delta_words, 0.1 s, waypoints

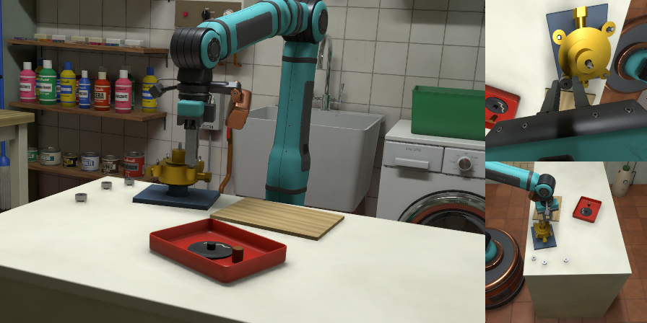R -92 246 1189, 0 100 0, 8 0 100, 23. Camera 351, 1 21 98, 100 -6 0

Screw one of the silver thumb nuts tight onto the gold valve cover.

R down 1 cw 34 close 23
